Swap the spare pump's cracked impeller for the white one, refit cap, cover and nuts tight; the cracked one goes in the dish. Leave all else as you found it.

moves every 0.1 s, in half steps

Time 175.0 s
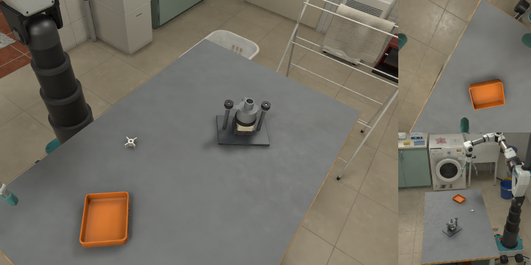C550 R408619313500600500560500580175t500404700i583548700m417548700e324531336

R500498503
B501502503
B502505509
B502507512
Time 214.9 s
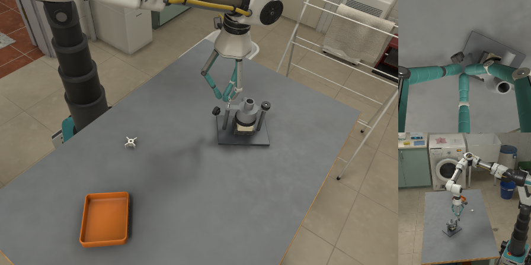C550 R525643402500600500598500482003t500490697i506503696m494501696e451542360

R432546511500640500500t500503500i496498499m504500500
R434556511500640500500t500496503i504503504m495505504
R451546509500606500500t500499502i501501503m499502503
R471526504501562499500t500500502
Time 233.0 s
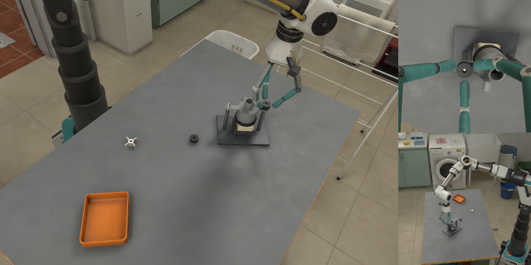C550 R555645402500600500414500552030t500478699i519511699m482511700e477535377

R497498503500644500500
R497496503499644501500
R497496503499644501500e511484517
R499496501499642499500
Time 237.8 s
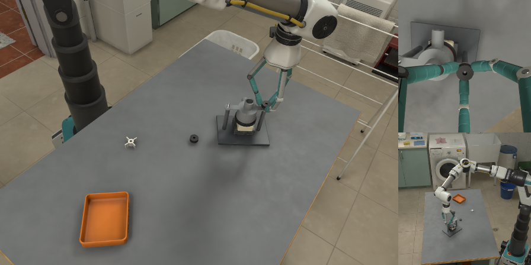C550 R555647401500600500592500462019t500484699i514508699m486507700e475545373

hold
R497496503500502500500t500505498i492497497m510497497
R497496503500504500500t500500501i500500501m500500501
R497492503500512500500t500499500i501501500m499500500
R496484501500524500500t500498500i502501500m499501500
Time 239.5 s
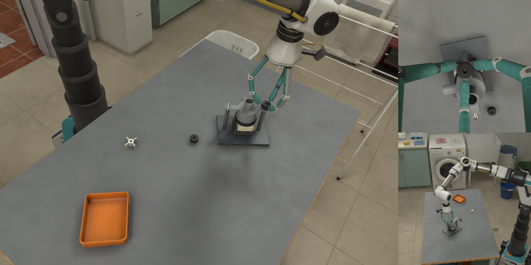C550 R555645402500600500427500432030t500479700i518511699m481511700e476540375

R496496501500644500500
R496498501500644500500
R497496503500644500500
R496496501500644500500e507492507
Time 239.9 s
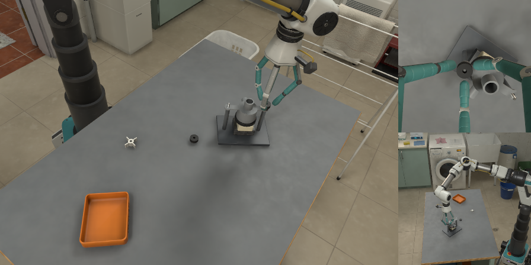C550 R555645402500600500400500505030t500479700i518511699m481511700e476538376

R496496501499642499500
R496496501499642499500
R496496501500644500500
R497496503500644500500
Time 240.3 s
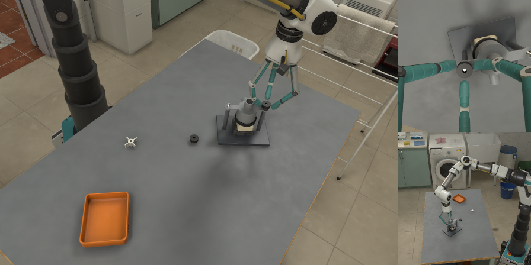C550 R555645402500600500426500567030t500479700i518511699m481511700e477535377

R497498503500644500500
R496498501500644500500e511486515
R497496500500644500500
R497496500500644500500
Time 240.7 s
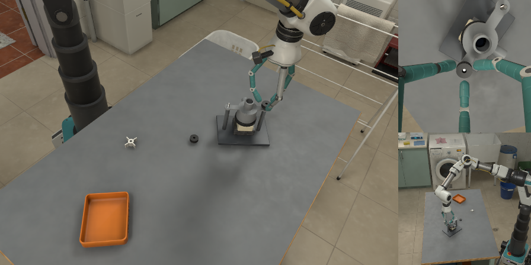C550 R555645402500600500507500600030t500479700i518511699m481511700e478531380

R497500500500628500500
R497508503500598500500
R496512501500562500500
R496508501500532500500
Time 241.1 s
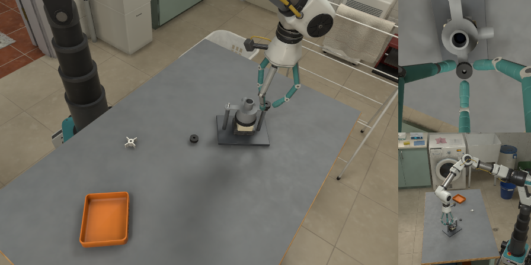C550 R555646402500600500562500578030t500479700i518511699m481511700e479528383

hold
hold
hold
hold
Rt500506500i496497500m505497500
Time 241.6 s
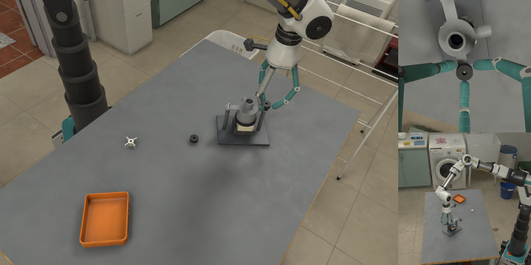C550 R555647402500600500567500574030t500479700i518511699m481511700e480528383

R496498501500496500500
Rt500506500m505497500
R496498501500492500500t500501499i496498500m501500499
R497496503499484499500t500505498i495497498m506497497
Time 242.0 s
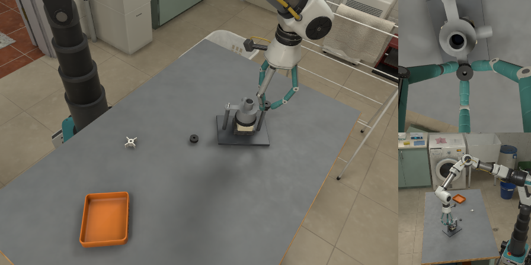C550 R555647402500600500565500576022t500483700i515509700m484509700e480528383

R497496503499468499500t500509497i490494496m512493495e499518490
R497496503500432500500t500512496i487492494m516491494
R499496501500396500500t500510497i490494496m513493496
R497496500500370500500i491494497m513494496
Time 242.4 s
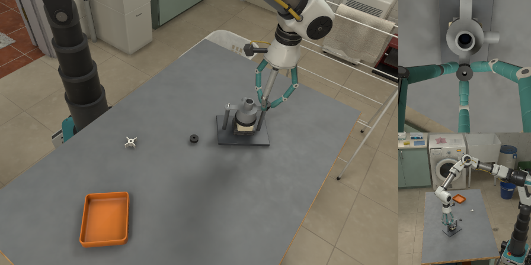C550 R555647402500600500539500592020t500484699i513508699m485508699e479530381

R497496503500358500500
R497496503500354500500
R497496503500354500500
R496496501500354500500e495534483
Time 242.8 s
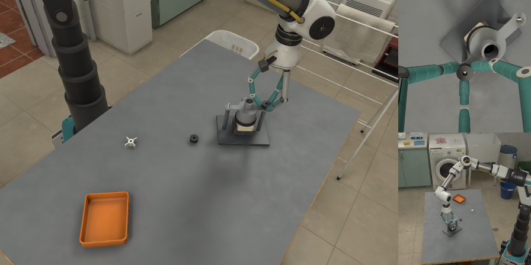C550 R555647401500600500462500593020t500484699i514508699m486508699e478534379

R496496501500352500500
R496496501500352500500
R496496501500352500500
R496496501500352500500
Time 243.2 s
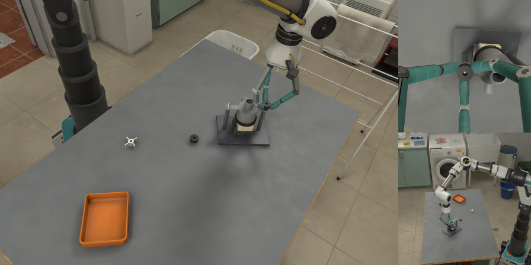C550 R555647402500600500407500536020t500485699i514508699m485508699e477538377

R496496501500352500500
R496496501500352500500t500509498i489493496m512494496e498524491
R496496501500352500500
R496496501500352500500
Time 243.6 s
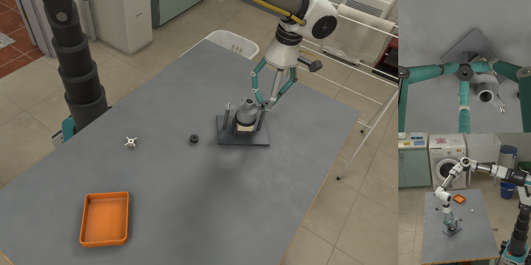C550 R555647402500600500410500456020t500485699i514508699m485508699e476540375

R496496501500352500500
R496496501500352500500
R496496501500352500500
R496496501500354500500e500522494
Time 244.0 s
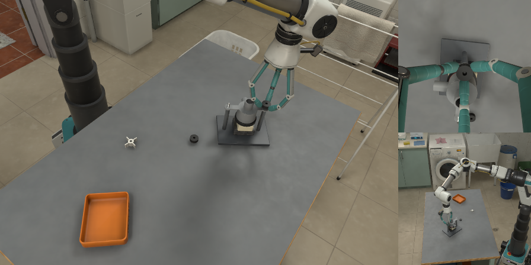C550 R555647402500600500471500404020t500484700i514508699m485508699e476542374

R496496501501354501500
R496496501501352501500
R496496501500352500500
R496496501500352500500t500509497m513494496
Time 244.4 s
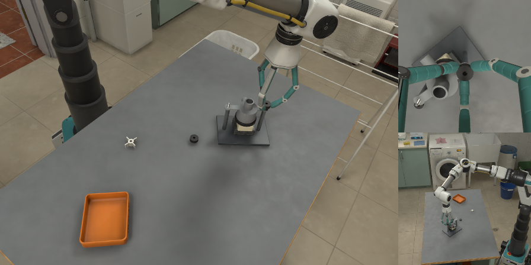C550 R555647402500600500549500413020t500485700i514508699m485508699e475544374

R496496501500360500500t500511496i487493495m515493495
R497494500500398500500t500512496i485492494m516492494
R497490500500442500500t500512496i484491494m516491494
hold
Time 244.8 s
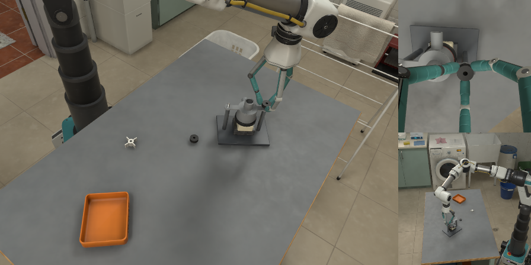C550 R555647402500600500590500456019t500485699i515508699m486509699e475545373

Rt500508498i488494496m511493497
Ri488495496
R497496503m511493496
hold
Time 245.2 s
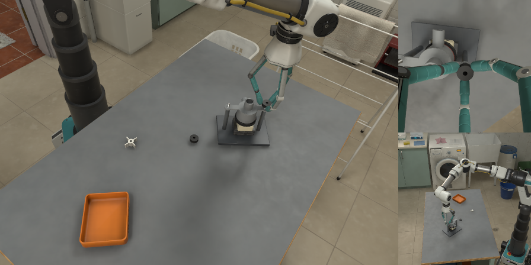C550 R555646401500600500592500461020t500485699i514508699m486508700e475545373

hold
R496490501
R496482501
R496472498
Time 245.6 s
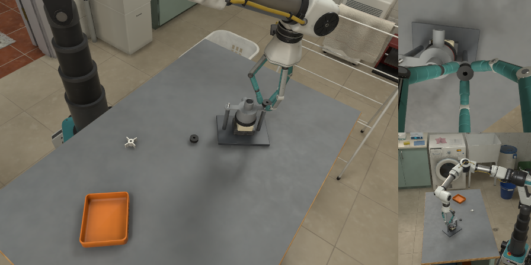C550 R555645401500600500592500461020t500485699i514508699m486508700e475545373

R493468493500504500500
R483478472500516500500
R474494448500528500500e463532469
R464518422500540500500
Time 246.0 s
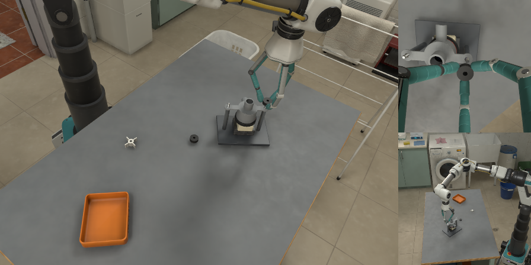C550 R554642398500600500589500455020t500485699i514508699m485508700e471546370

R458540406500546500500
R454562402500550500500
R455578403500550500500
R459588413497550500500
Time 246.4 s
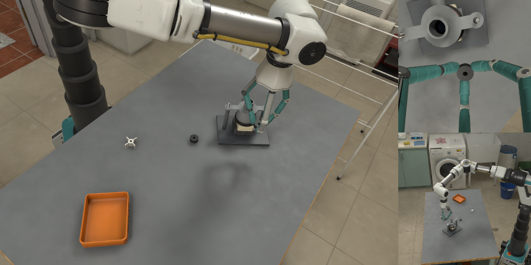C550 R548649384500600500577500436020t500485699i514508699m485508700e462556364

R464594428497550500500
R471590448497550500500
R479580465500548500500
R487562480500538500500
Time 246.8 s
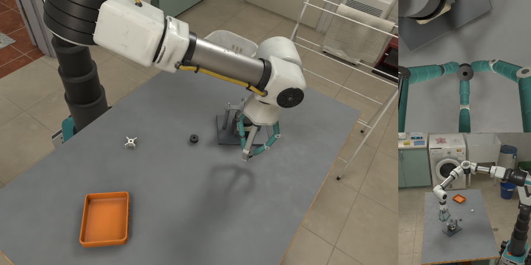C550 R543666372499600500553500415020t500485699i514508699m485508700e460560362

R492546491499528499500
R494532497
R494520500
R494510503501502499500
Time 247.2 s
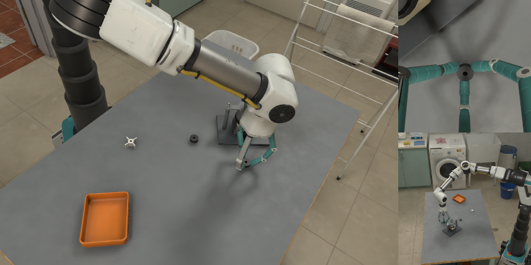C550 R543673371499600499543500409020t500485699i514508699m485508700e463558364

hold
R494498503
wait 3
Ri488495496m513494496
R491496502
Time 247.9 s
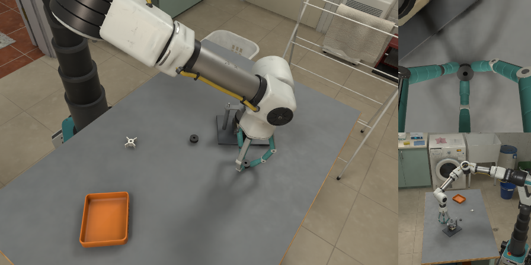C550 R543674371500600500542500409019t500485699i514508699m486509700e463559364

hold
hold
R493496501
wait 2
Rt500504499i493497498m506496498
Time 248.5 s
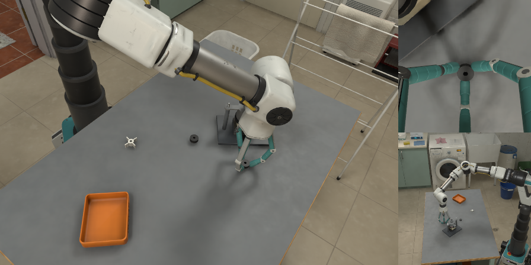C550 R542674371500600500542500409019t500485699i514509699m486509700e463559364

Rt500501500i500500501m500500501
Rt500499500i501500500m499501500
Rt500498500i501501500m499501500
Rt500498499i502501499m498501499
